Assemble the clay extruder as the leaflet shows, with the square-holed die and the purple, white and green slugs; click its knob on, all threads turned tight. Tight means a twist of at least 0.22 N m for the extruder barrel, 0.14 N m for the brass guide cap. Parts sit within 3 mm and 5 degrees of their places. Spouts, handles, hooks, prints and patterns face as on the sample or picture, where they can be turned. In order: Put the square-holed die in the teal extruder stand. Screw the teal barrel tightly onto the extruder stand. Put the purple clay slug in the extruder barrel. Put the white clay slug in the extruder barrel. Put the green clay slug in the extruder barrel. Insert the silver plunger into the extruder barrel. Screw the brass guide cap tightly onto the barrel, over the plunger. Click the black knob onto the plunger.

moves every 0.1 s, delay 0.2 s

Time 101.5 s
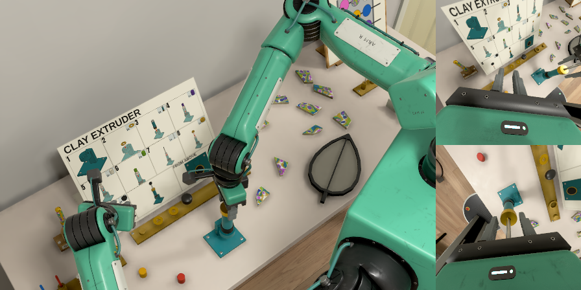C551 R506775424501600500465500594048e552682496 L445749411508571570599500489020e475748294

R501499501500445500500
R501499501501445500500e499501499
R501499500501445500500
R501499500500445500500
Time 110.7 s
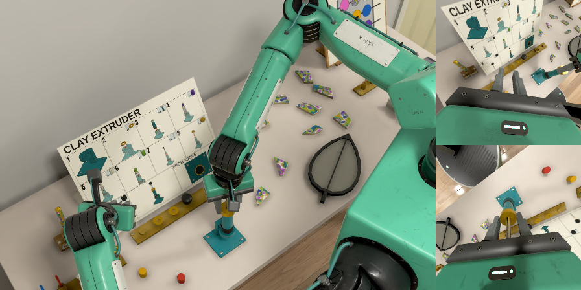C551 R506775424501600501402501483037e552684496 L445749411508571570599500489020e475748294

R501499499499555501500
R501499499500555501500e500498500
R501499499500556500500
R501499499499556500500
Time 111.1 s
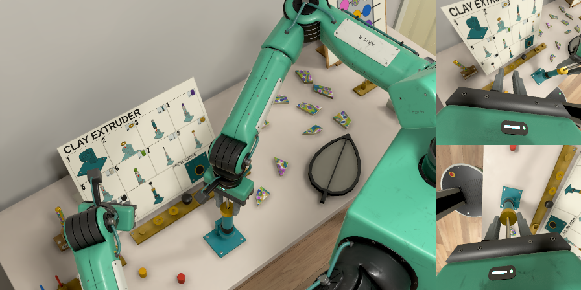C551 R507775424501600500415501552037e552683496 L446749411508571570599500489020e475748294

R501499500499555501500e500497499
R501499500500555501500
R501499500500555500500
R501499500499555500500
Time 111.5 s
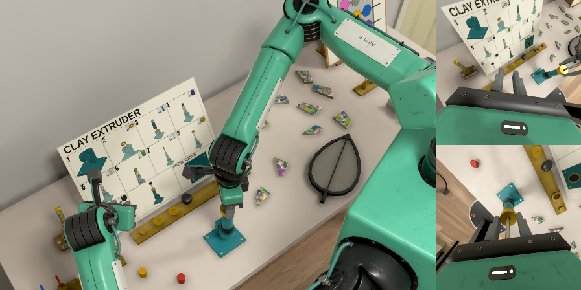C551 R507776424500600500482500598037e552682496 L445749411508571570599500489020e475748294

R501499500499555500500
R501499500499555500500e500498500
R501499500499556501500
R501499500500555501500
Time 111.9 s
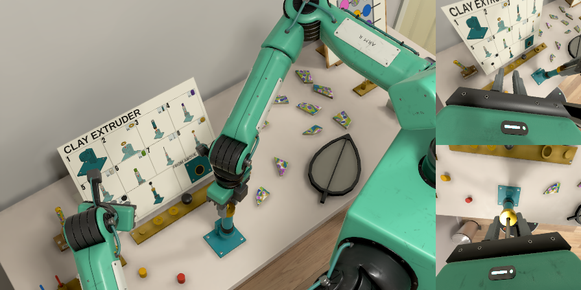C551 R507776424500600500561500580037e552682495 L445749411508571570599500489020e475748294

R501499500500551501500
R501499500499532501500e499499498
R501499500499512501500
R501499500500502501500
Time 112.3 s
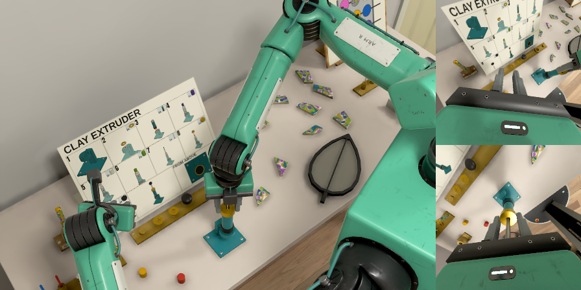C551 R506776424500600500600500509037e551681495 L445749411508571570599500489020e475748294

hold
R501499500500498500511
R501499500500492500500
R502499500500484501500
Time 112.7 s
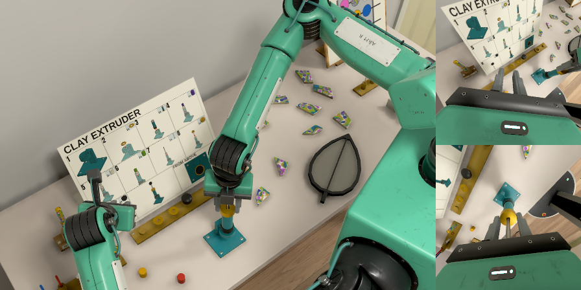C551 R506776424500600500599500490037e551680495 L445749411508571570599500489020e475748294

R501499500500467501500
R501499500500452500500
R502499500500446501500
R502499500500445501500e500502500
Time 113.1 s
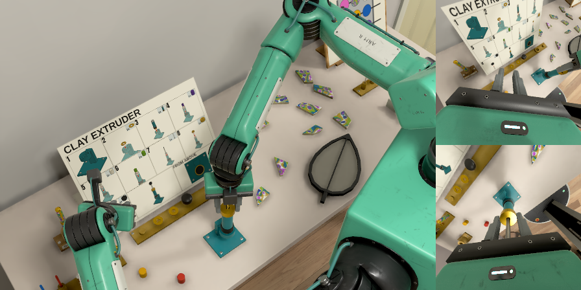C551 R506776424500600500598500518043e552680495 L445749411508571570599500489020e475748294

R502500501501445501500
R501500500501445500500
R501499500500445500500
R501499500500445500500
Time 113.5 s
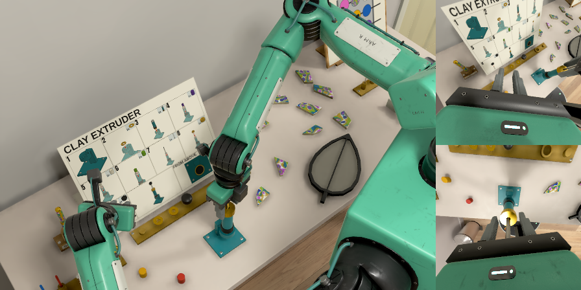C551 R507776424500600500554500584048e552681495 L445749411508571570599500489020e475748294

R502499501500445500500e500501500
R502499500500445500500
R501499500500445501500
R501500500500445501500
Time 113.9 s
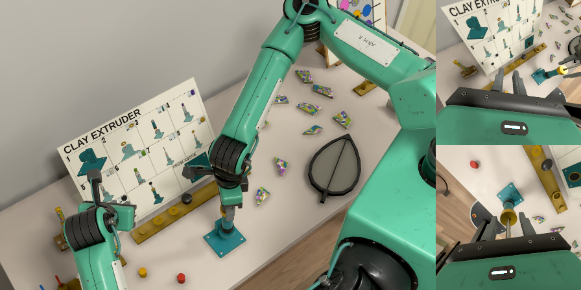C551 R507776424501600500474500597048e552682496 L445749411508571570599500489020e475748294

R502499500500445500500e499501499
R502499500501445500500
R501499500501445500500
R501499500500445500500
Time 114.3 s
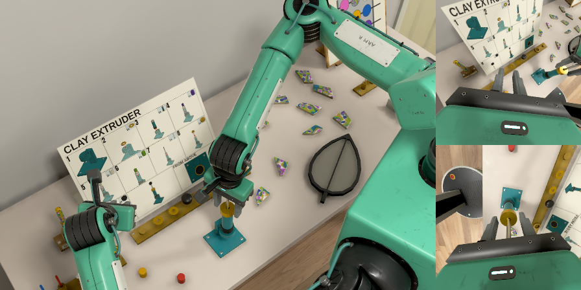C551 R507776424500600500416500555048e552683496 L445749411508571570599500489020e475748294

R501499501500444500500e500501500
R502499501500445500500
R502499500500445500500
R501499500500445500500
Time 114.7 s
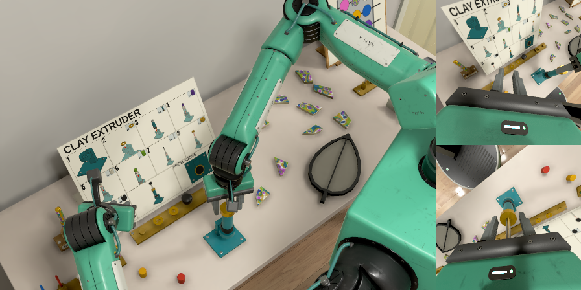C551 R506776424500600500406501465048e552683496 L445749411508571570599500489020e475748294

R501499500500445501500e500501500
R501500500500445501500
R502500500501445500500
R502499500501445500500
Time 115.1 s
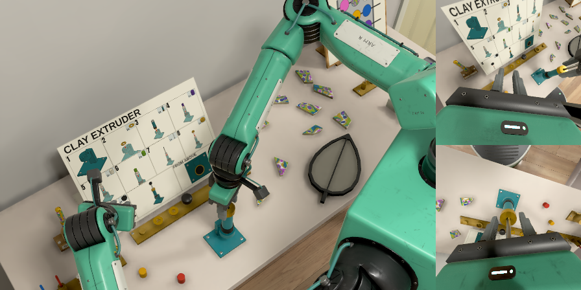C551 R506776424500600500463500407048e552684496 L445749411508571570599500489020e475748294

R501499500500445500500e500499500
R501499500500448500500
R501499500500468500500
R502499500500489500482
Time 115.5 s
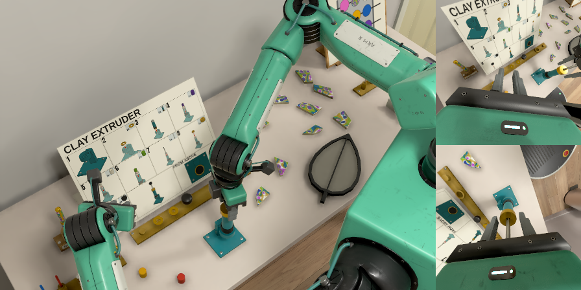C551 R507776424500600500544500410048e552684496 L445749411508571570599500489020e475748294

R502499501500501500500
R501499500500509500500
R502499500500527500500
R502499500500544500500
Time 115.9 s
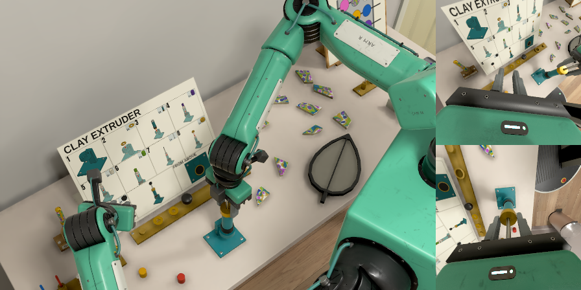C551 R506776424500600500567500425037e552684496 L445749411508571570599500489020e475748294

R502499500500552500500
R502499500500554500490e499499499
R502499500500554500500
R502499500500554500500
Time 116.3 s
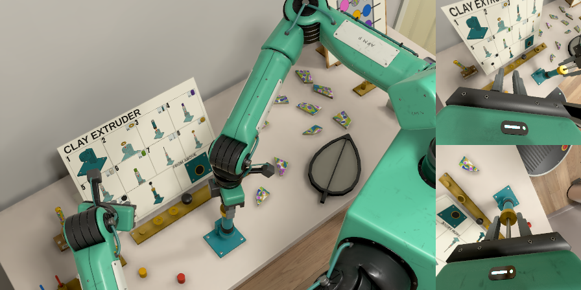C551 R506776424500600500526500403037e552685497 L445749411508571570599500489020e475748294

R502499500499554500500e499500498
R502499500499554500500
R502499500500554500500
R502499500500554500500
